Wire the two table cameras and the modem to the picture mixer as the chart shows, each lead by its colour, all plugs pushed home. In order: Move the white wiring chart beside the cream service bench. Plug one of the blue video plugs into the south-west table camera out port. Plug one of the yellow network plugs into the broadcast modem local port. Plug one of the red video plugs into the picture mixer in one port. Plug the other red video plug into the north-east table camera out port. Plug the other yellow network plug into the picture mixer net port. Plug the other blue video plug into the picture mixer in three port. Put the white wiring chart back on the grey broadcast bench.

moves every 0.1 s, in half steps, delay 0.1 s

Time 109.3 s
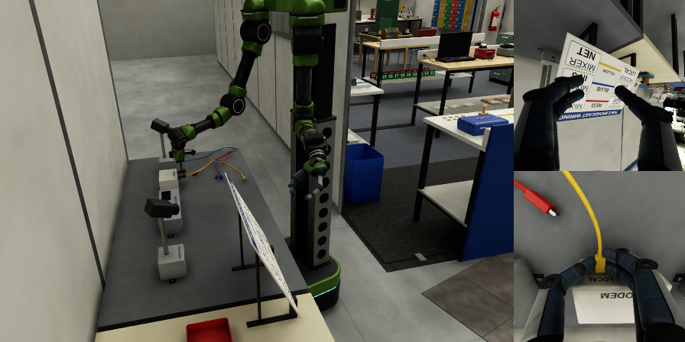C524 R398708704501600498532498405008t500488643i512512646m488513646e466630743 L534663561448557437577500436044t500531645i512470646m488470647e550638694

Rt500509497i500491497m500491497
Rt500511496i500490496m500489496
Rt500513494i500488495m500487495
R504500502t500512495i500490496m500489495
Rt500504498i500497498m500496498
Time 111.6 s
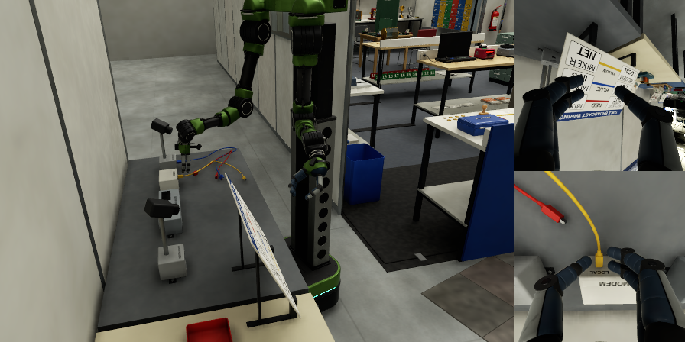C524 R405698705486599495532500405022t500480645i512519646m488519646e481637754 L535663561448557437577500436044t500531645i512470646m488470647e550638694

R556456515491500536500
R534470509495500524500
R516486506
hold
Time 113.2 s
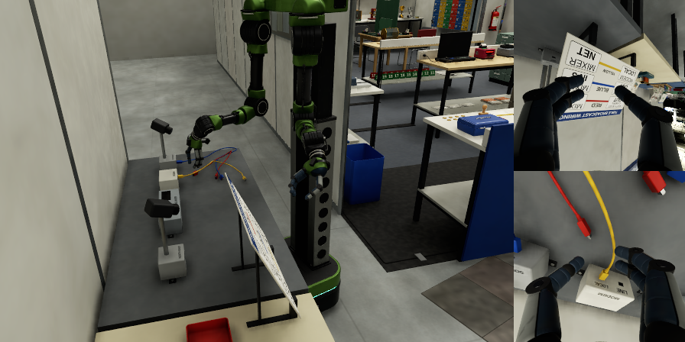C524 R412700719485599493572506431044t500469645i512530647m488530646e496640769 L535663561447557437577500436044t500531645i512470646m488470647e550638694

R495526540508454488500
R497526538506456488500
R497522532504464490500
R499516524502474492500
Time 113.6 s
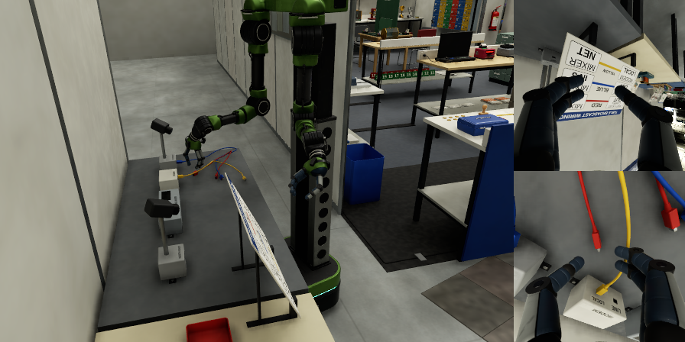C524 R411704725495600495587502452044t500469645i512530647m488530646e498640771 L535663561447557437577500436044t500531645i512470646m488470647e550638694

R498508514502484496500
hold
hold
hold
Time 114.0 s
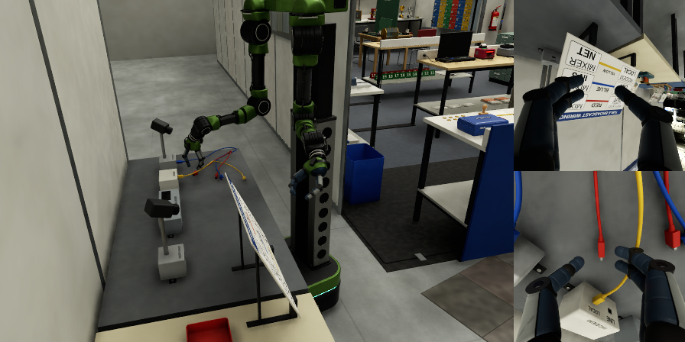C524 R411706727498600495592500460044t500469645i512530647m488530646e499640771 L535663561447557437577500436044t500531645i512470646m488470647e550638693

hold
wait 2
R510502500506504512500t500508500i500492500m500492500
R518504496515506522500t500512500i500488500m500488500
R524506493521508532500t500512500i500488500m500488500
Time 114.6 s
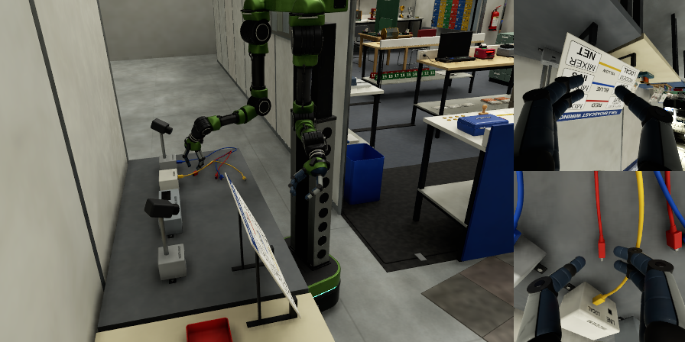C524 R411706727495600497591504459036t500473645i512526647m488526646e499640772 L535663561448557437577500436044t500531645i512470646m488470647e550638693

R524508491523508535500t500503499i500497499m500498499
R524508491523508535500t500509497i500493498m500493498
R522510491521508534500t500503500i500498500m500498500
R518512492517508528500t500509498i500493499m500493499
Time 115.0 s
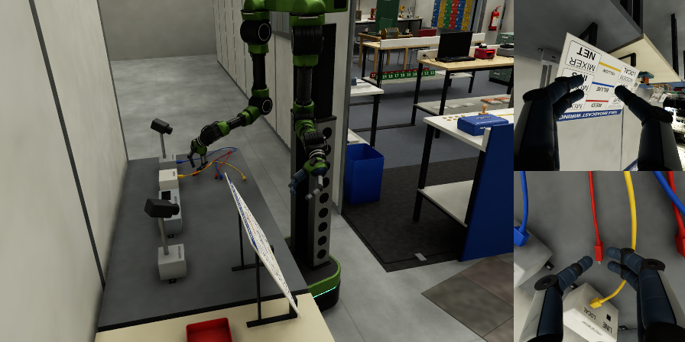C524 R415708726474596512585529457015t500485644i512516646m488516645e501640774 L535663561448557437577500436044t500531645i512470646m488470647e550638694

R514516494513506522500t500512495i500489497m500490497
R508520496508504514500t500500501i500499500m500500501
R504524500t500492503i500504502m500504502
R502522502502500504500m500507503
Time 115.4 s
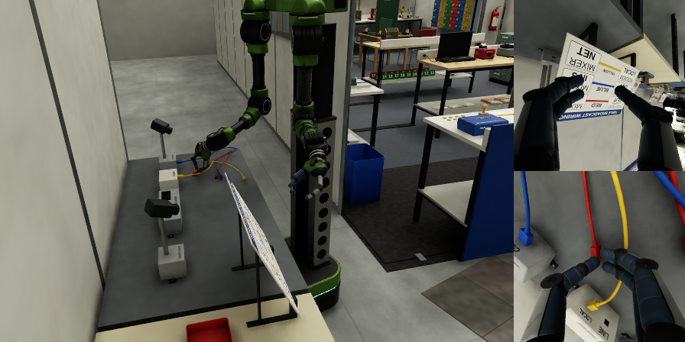C524 R416711725465592518581540456008t500488644i512513645m488513646e499640773 L535663561448557437577500436044t500531645i512470646m488470647e550638694

R502520502i500504501
R500512502m500504501
R498506504
R494502506
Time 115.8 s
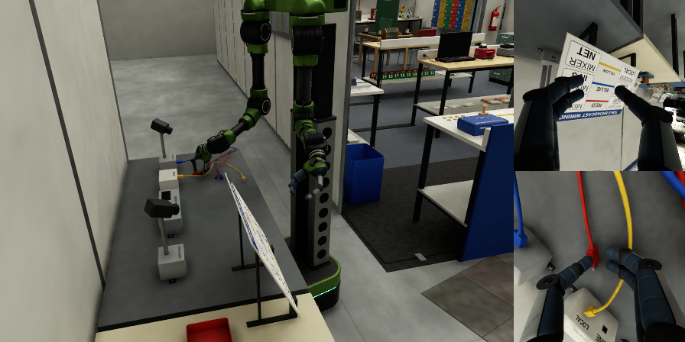C524 R416713725464591519580541457017t500482645i512516646m488517647e499640772 L535663561447557437577500436044t500531645i512470646m488470647e550638694

R492502506
R490502508m500501500
R490502508t500501500
R488504508
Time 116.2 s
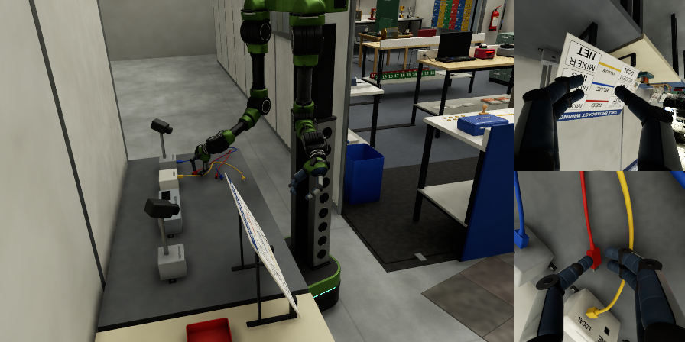C524 R414713726464591519581541457018t500482645i512516646m488518647e499640772 L535663561447557437577500436044t500531645i512470646m488470647e550638694

R488506508498500498500m500499500
R488508508496500492500
R490510508494500488500m500498500
R488510510488500480500
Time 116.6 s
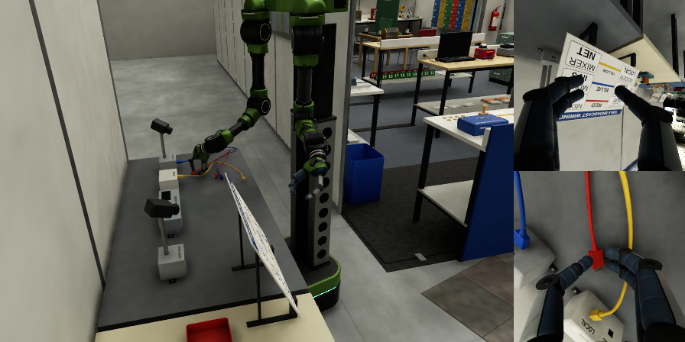C524 R412714727467593517582538456019t500481645i512516646m488517647e498640771 L535663561447557437577500436044t500531645i512470646m488470647e550638694

R490512510483500474500
R490514510477500469500t500503500m500499499
R492514510473498465500t500505500
R490510508471498467500
